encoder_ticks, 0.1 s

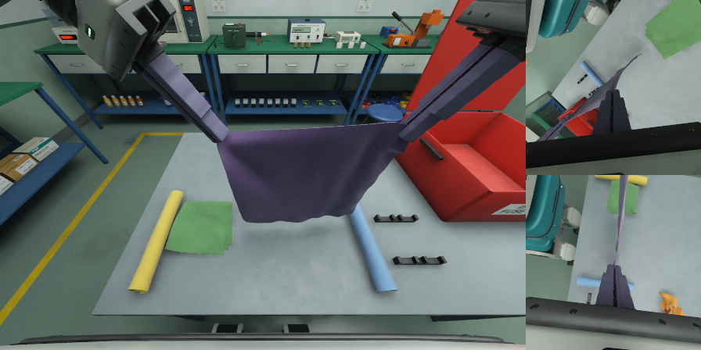R joints 131 61 -97 103 -48 97 -39, 375 -221 1147, -2 37 -93, 100 0 -2, 2. L joints 108 46 -73 108 -54 84 -142, 376 70 1145, -2 -53 -84, 53 71 -47, 2. Torso joints 332. Base. Head 0 48. Camera 149 0 1299, 67 0 -74, 0 -100 0
3533,2742,944,3225,1506,3152,1601,2,3280,2575,1221,3272,1432,3007,436,2,332,0,0,2048,2047,2595

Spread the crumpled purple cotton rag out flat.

3557,2768,926,3277,1532,3156,1620,0,3284,2583,1225,3319,1452,3011,477,0,332,0,0,2048,2046,2595
